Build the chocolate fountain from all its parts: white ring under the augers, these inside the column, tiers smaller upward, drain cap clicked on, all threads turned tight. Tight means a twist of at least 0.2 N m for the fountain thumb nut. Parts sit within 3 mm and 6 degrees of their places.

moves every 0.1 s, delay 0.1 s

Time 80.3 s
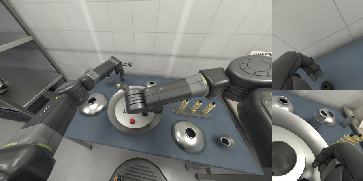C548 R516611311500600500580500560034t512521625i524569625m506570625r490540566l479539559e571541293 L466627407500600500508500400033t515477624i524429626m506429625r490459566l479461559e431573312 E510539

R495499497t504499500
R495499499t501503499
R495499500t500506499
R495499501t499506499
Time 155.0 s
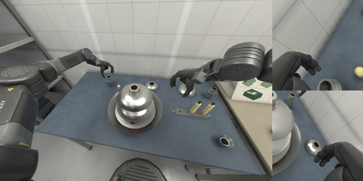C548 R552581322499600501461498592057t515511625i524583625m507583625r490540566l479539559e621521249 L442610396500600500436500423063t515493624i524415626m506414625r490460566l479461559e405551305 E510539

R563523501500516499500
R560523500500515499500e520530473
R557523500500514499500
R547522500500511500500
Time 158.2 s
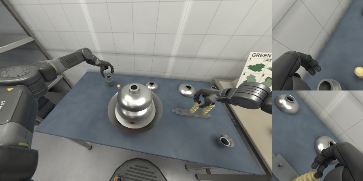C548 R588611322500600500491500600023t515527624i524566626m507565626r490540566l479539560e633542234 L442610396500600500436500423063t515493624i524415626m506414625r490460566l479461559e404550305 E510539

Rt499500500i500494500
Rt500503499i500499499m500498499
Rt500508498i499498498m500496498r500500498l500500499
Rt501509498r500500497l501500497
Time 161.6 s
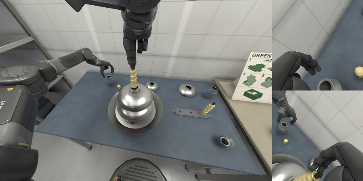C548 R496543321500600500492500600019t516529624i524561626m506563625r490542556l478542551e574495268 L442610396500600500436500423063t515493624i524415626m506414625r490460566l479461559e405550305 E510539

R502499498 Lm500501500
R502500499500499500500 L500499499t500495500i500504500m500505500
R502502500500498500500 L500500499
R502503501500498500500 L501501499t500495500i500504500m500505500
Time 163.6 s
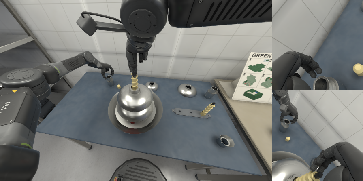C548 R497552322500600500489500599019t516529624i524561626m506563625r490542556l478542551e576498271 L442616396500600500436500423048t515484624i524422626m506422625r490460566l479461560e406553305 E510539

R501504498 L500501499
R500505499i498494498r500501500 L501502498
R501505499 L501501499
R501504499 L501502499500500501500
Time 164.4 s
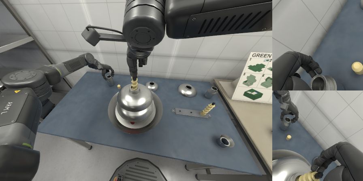C548 R497557322500600500489500599019t516528624i523561626m506562625r490543556l478542551e576499272 L442618396500600500436499423048t515484624i524422626m506422625r490460566l479461560e406554305 E510539

R501505498 L501501499
R501504499 L501501499
R501504498 L501501498
R500504498 L501501498
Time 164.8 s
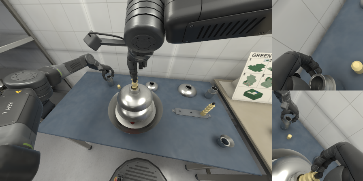C548 R497559322500600500489500599019t516528624i523561626m506562625r490543556l478542551e576499272 L442619396500600500436500423048t515484624i524422626m506422625r490460566l479461560e406555306 E510539

R500504498
R501503499t500511498
hold
R501499499
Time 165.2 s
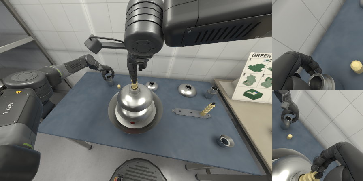C548 R497561322500600500489500599019t515528624i523561625m506562625r490543556l478542551e575500272 L442620396500600500436500423048t515484624i524422626m506422625r490460566l479461560e406556306 E510539

hold
hold
hold
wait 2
Rt500510497i500495498m500495498 Lt500499500i500501500m500501500
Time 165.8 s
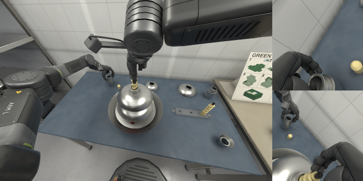C548 R497560321500600500489500599019t515528625i523561625m506562625r490543556l478542551e575500273 L442620396500600500436500423048t515484624i524422626m506422625r490460566l479461560e406556306 E510539

R502500499t500505499i500497499m500498499 Lt500495500i500505500m500505500
Rt500499500i499500500m500501500 Li500505500
Ri499501500 Lt500495500i500505500m500505500
Rt500498500i500502500m500502500 Lt500496500i500506500m500502500
Rt500498500i500503500m500502500 Lt500496500i500506500m500500499
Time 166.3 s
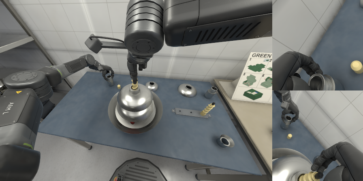C548 R497560322500600500489500599022t515526625i523562625m506564625r490543556l478542551e575500272 L442620396500600500436500423038t515480624i524427626m506426626r490460566l479461560e406556306 E510539

Rt500497500i500504500m500504500 Lt500499500i500501500m500502500
Rt500492500i500510500m500509500r500500503l500499503 Lt501491498i499504499m500506499r500500498l500500498
Rt500489500i500514500m500513500r500498506 Lt502482496i499508498m500509498r500500497
Rt500492500i501511500r500499504l501498506 Lt502478494i499511497m500510496l501500497
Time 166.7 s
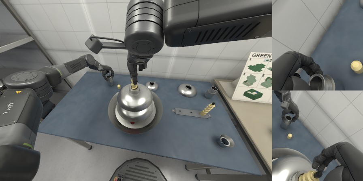C548 R497561321500600500489500599034t515521625i523570625m506570625r490543558l478541553e575500272 L442620396500600500436500423036t515479624i524429626m506428625r490460565l479461559e406556306 E510539

Rr500497504 Lr500500497l501499497
Rr500499504l500500503 Lt501478494i499511497m499511497r500500497
Rr500498503l500500502 Lr500500497l500500498
Rr500500502l500500502 Lr500500497l500500498
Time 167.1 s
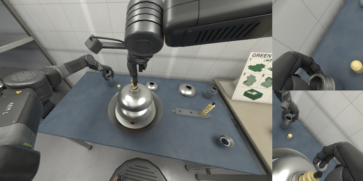C548 R497561321500600500489500599049t515515625i524578625m506578625r490540564l478540558e576500272 L442620396500600500436500423034t515478624i524430625m506428625r490460561l479460556e406556305 E510539

Rr500500502
R501490499 L502489497r500499497l500499498
R501478499 L505476493
R505472500500501500500 L512460484
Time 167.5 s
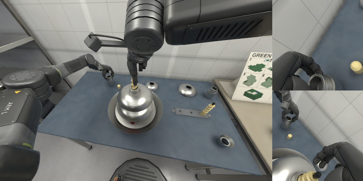C548 R497558321500600500489500599049t515515625i524578625m506579625r490540566l478539559e576500272 L443618395500600500436499423034t515478624i524430625m506428625r490459558l479460553e406555305 E510539

R511477502500503500500 L520450471t502478494r500499499l500499498
R521491508500506500500 L527445462e479464483
R531507514500509500500 L530445459e483463482
R541521520500512500500 L531445460r499499499
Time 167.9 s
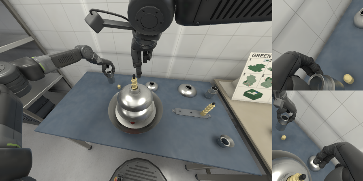C548 R503552324500600500494500600049t515515625i524578625m506579625r490540566l478539559e578498270 L451599384500600500436500423034t515478624i524430625m506428625r490458557l478459551e398544300 E510539

R548530523501513500500e522512501 L531446460
R551533524501514500500e522514501 L530446459
R552534524501515500500e521516502 L530444458
R552535524500516500500e520519504 L530445457
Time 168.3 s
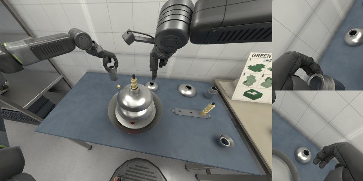C548 R521564333500600500513500599049t515515625i524578625m506579625r490540566l478539559e586503270 L462579368499600500436500423034t515478624i524430625m506428625r490458556l478459551e393531293 E510539

R553534525500516500500e518519504 L531444459
R553534525500516500500e516520505 L531446459
R552534524501515500500e514520505 L530446459
R551534524501515500500 L530445459
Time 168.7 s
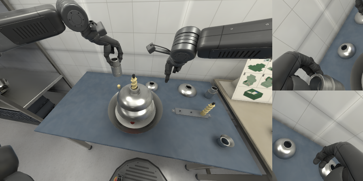C548 R542578344500600500534500594049t515515625i524578625m506579625r490540566l478539559e594510271 L474557352499600500436500423034t515478624i524430625m506428625r490458556l478459551e394521289 E510539

R552535524501515499500 L530445458
R552534525501515499500 L531449458e518470492
R552534525501515500500 L531455458e519470491
R551534525501515500500 L530467459e517474491
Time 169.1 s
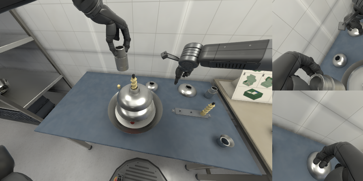C548 R562592354500600501553499585049t515515625i524578625m506579625r490540566l478539559e599519274 L485537336499600500436500423034t515478624i524430625m506428625r490458556l478459551e399509286 E510539

R552534525501515500500e506535511 L529483460e515480493
R551534525501515500500 L522504469
R551534524500516500500 L513520482
R549533524501515499500 L505529492
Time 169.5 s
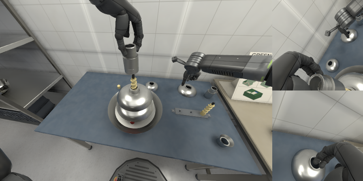C548 R583607364500600501569499572049t515515625i524578625m506579625r490540566l478539559e601532278 L495533322499600500436500423034t515478624i524430625m506428625r490458556l478459551e405501283 E510539

R544532523501514499500 L501529497500500499500
R534529517501510499500 L499521498i498511498m500512496r500499499
R520524510501506500500 L499508498
R509515504501503500500 L500500498
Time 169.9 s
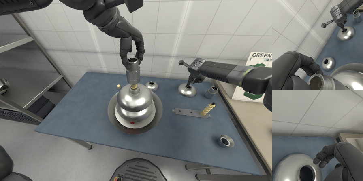C548 R600620372501600501581499559049t515515625i524578625m506579625r490540566l478539559e598545282 L496543321500600500436500423034t515478624i524430625m506428625r490457556l478459551e404504284 E510539

hold
hold
R499498500
hold
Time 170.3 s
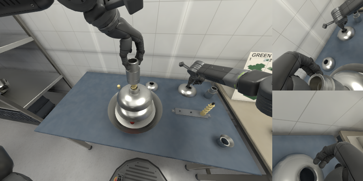C548 R601623373501600501582499558049t515515625i524578625m506579625r490540566l478539559e596548284 L496544321500600500436500423034t515478624i524430626m506428625r490457556l478459551e403504285 E510539

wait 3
R499498499 L499499499
R498498499
hold
L499499499
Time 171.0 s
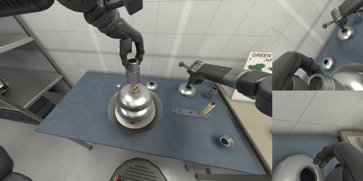C548 R601623373501600501582499558049t515515625i524578625m506579625r490540566l478539559e596548284 L496544321500600500436500423034t515478624i524430626m506428625r490457556l478459551e403504285 E510539

hold
hold
hold
L501500499e502497499
L502502499
